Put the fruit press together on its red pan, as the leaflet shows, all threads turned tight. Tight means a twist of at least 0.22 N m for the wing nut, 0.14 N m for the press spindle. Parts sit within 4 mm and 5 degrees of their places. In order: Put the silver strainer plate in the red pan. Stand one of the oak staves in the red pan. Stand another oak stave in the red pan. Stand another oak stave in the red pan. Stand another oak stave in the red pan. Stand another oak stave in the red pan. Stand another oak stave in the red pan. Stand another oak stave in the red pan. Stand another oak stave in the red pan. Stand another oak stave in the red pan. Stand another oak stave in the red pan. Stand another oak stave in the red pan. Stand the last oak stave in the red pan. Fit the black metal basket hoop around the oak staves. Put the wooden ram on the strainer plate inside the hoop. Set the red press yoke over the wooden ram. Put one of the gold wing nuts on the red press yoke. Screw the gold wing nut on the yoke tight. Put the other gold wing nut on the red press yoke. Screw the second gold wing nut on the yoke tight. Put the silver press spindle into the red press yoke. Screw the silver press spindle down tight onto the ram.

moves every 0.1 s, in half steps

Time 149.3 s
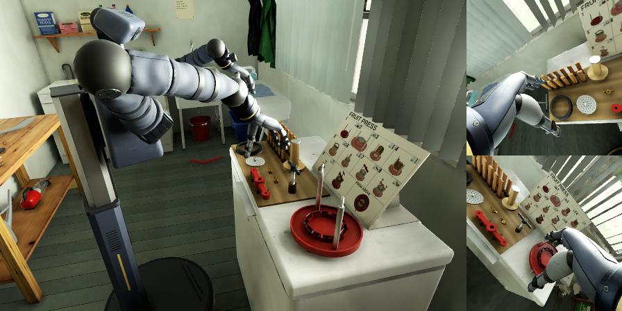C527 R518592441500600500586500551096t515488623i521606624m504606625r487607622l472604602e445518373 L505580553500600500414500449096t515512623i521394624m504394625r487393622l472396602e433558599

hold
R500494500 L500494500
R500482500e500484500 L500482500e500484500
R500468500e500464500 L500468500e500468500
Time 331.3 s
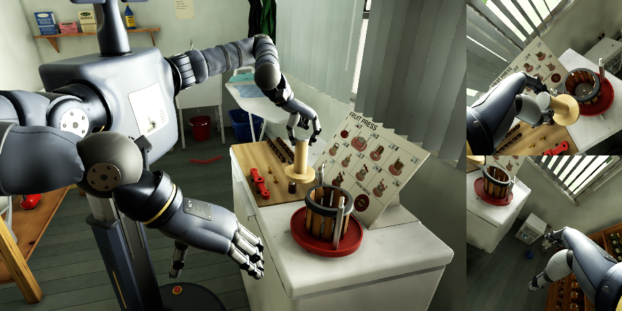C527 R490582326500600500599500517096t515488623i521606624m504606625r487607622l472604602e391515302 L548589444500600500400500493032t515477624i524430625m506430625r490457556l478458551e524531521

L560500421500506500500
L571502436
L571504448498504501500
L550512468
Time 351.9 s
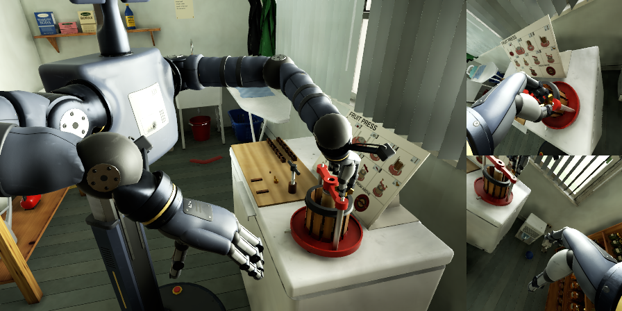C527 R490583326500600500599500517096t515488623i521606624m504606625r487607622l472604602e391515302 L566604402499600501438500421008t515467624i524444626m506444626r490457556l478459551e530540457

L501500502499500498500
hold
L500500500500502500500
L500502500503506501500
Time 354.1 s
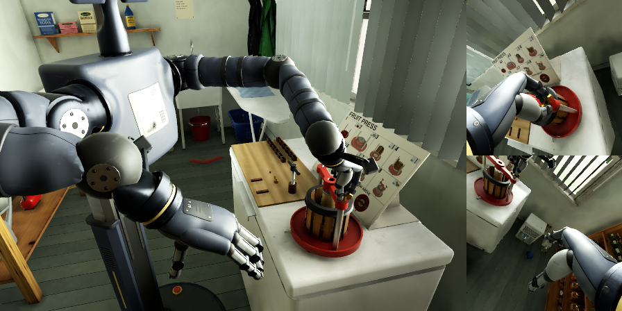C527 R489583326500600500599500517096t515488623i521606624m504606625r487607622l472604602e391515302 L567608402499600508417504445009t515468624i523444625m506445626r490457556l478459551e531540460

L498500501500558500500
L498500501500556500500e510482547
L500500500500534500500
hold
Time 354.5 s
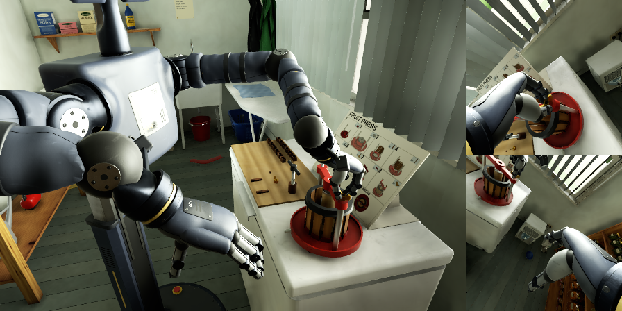C527 R490582326500600500599500517096t515488623i521606624m504606625r487607622l472604602e391515302 L567608402502600508404504474009t515468624i523444625m506445626r490457556l478459551e533537469

hold
L500500500
L500500500500502500500t499491497i499505498m500505498
L500500500500508500500t500497499i500502499m500502499
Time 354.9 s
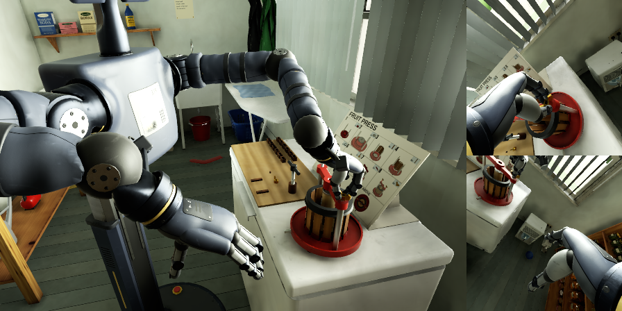C527 R490583326500600500599500517096t515488623i521606624m504606625r487607622l472604602e391515302 L567608402502600508403504475009t515468624i523444625m506444626r490457556l478459551e533537469

L498500501500514500500t500501500i500499500m500499500
L498500501500518500500t500502500i500498500m500498500
L500500500498518501500t500503500i500497500m500496500
L502500499496510501500t500504500i500496500m500496500
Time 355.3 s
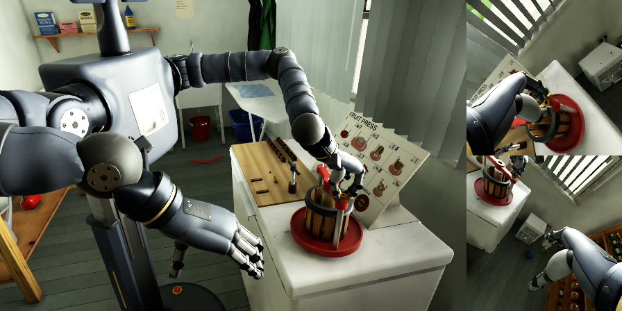C527 R490583326500600500599500517096t515488623i521606624m504606625r487607622l472604602e391515302 L567608402502600507401503487015t515471624i524441625m506441626r490457556l478459551e534537472

L504498501494502502500t500511500i500486500m500484499r500501504l500500503
L508498506492500503500t500514500i500483500m500481499r500501503l500501503
L510500511492500503500t500510500m500485499r500502507l501502506
L511500520492498503500r500501504l500501503
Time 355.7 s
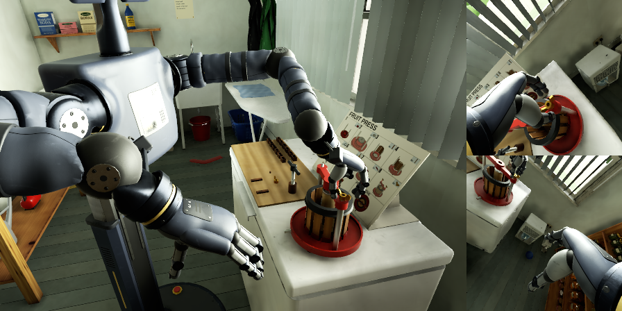C527 R489583326500600500599500517096t515488623i521606624m504606625r487607622l472604602e391515302 L569608403501600502401501487045t515484624i524424625m506423625r490459561l479460555e534537476

L513500527494498502500
L526500527r500500502l500500502
L539500521e499496517
L545500502500500500500t499497500r500500502e500500494
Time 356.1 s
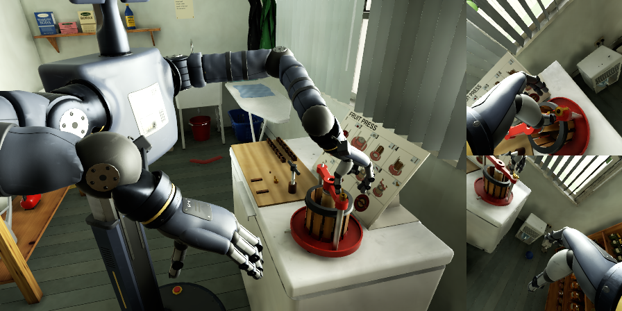C527 R489583326500600500599500517096t515488623i521606624m504606625r487607622l472604602e391516302 L574608408500600500401500487050t516488625i524423625m506422625r490459564l478460558e534537481

L542500479t499495500r500500502l500500502e499504473
L524500460t500494500e498504456
L502502451t502493500l501500501
L476500455t504495500r500500501
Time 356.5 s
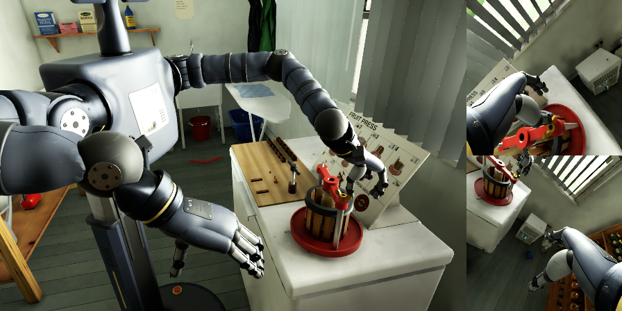C527 R490582326500600500599500517096t515488623i521606624m504606625r487607622l472604602e391515302 L579608401500600500401500487046t511483624i524423625m506422625r490459565l478460559e534538474

L456500471t505497500
L449500494t505501500
L452500521t503504500
L472500541t501505500e503492541
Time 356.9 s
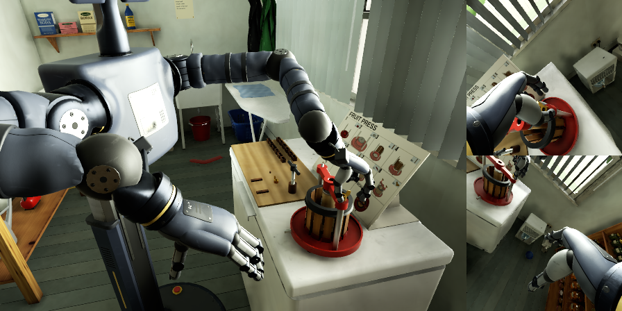C527 R489583325500600500599500517096t515488623i521606624m504606625r487607622l472604602e391515302 L569608400500600500401500487042t518479624i524423625m506422625r490459566l479460559e534538474

L496502550t499505500e502488544
L522502545t497505500
L540500531t495504500
L548498505t495501500
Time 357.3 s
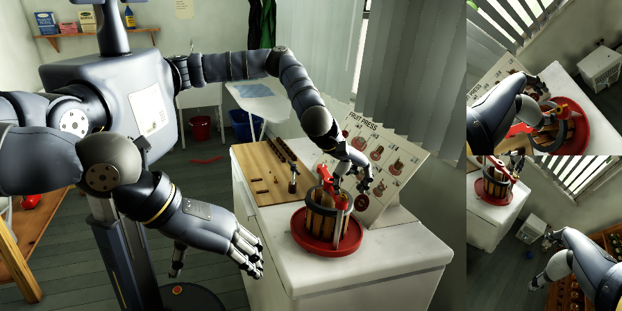C527 R489582326500600500599500517096t515488623i521606624m504606625r487607622l472604602e391516302 L574608408500600500401500487051t517489624i524423625m506422625r490459566l479460559e534537482

L546500480t496497500
L529500461t498495500
L507502451t500493500
L480502454t504494500
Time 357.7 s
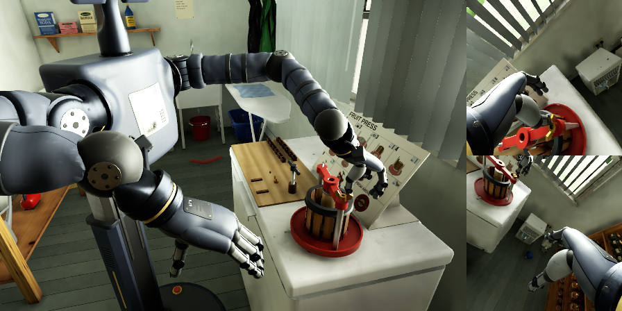C527 R490582326500600500599500517096t515488623i521606624m504606625r487607622l472604602e391516302 L579608401500600500401500487046t509484624i524423625m506422625r490459566l479460559e534539474

L461500465t506496500e496492476
L450500490t507500501
L449500513t506504501
L466502537t503505501
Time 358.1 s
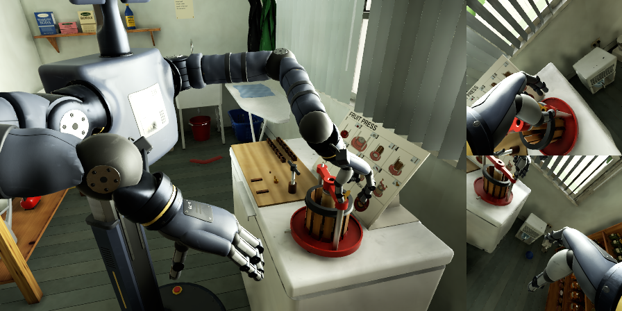C527 R489583325500600500599500517096t515488623i521606624m504606625r487607622l472604602e391516302 L569608399500600500401500487042t518480624i524423625m506422625r490459566l479460559e534538474

L490502552t501505500
L518502547t498505500
L539500533t496504500
L547500509t495501500e500498500
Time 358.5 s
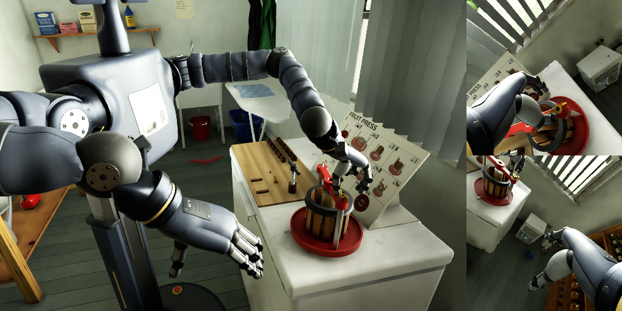C527 R489582326500600500599500517096t515488623i521606624m504606625r487607622l472604602e391516302 L572608408500600500401500487050t519488624i524423625m506422625r490459566l479460559e534538482

L547500484t495498500
L532500464t496495500
L511500452t499493500
L486500452t504493500
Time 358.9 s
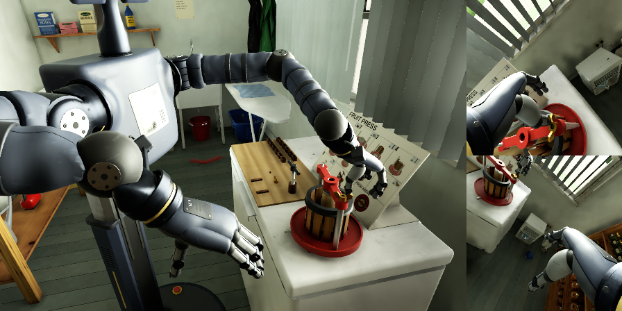C527 R490582326500600500599500517096t515488623i521606624m504606625r487607622l472604602e391516302 L579608401500600500401500487046t509484624i524423625m506422625r490459566l479460559e534539475

L464500462t507495500
L451500485t508499500
L448502509t507503501e501488516
L465502533t503505501
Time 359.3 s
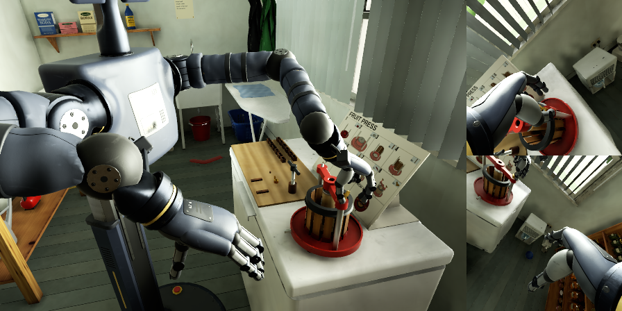C527 R490583325500600500599500517096t515488623i521606624m504606625r487607622l472604602e391515302 L571608398500600500401500487041t517478624i524423625m506422625r490459566l479460559e534538473

L485500549t500506501
L512500549t498506500
L536500536t496505500
L546502512t495502500
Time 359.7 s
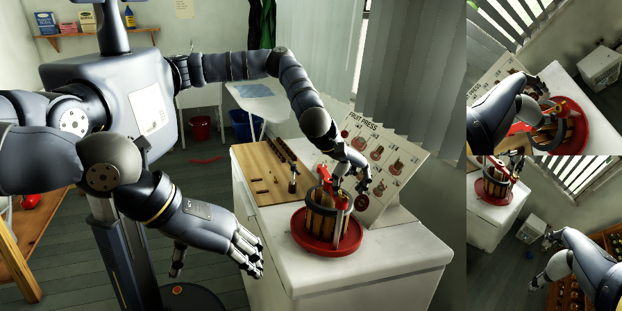C527 R489582326500600500599500517096t515488623i521606624m504606625r487607622l472604602e391515302 L573608408500600500401500487051t518489625i524423625m506422625r490459566l479460559e534537481

L549500488t495498500
L535500465t497495500
L515500452t499493500e496500451
L488500453t504493500
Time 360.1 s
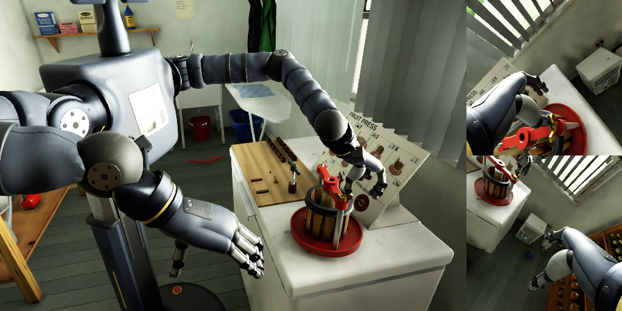C527 R490583326500600500599500517096t515488623i521606624m504606625r487607622l472604602e391516302 L579609401500600500401500487047t509485624i524423625m506422625r490459566l479460559e534539475

L467500460t506495500
L451500481t507498500
L446502504t507502500
L462502530t504504500
